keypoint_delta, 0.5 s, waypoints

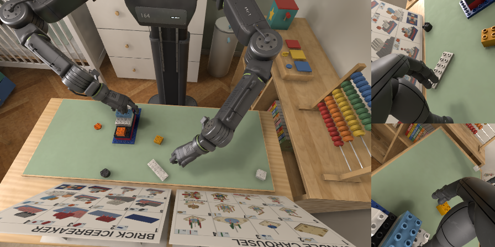R -231 573 402, -1 100 0, 100 1 -5, 81, tips 13 -7 104, 20 88 105, 5 88 105, -8 34 51, -18 34 46. L 10 613 215, 0 100 0, 96 0 28, 50, tips 12 -7 104, 20 -70 105, 6 -71 105, -9 -34 55, -18 -32 50. Base. Camera 700, 2 86 51, 100 -3 0

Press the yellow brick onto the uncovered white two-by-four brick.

R632576417514500534489499468t500502501i500496500m500496500r500500504l500499505 L501501499503500502495500499t500500500i500499500m500500500r500500500l500500500 B500500500
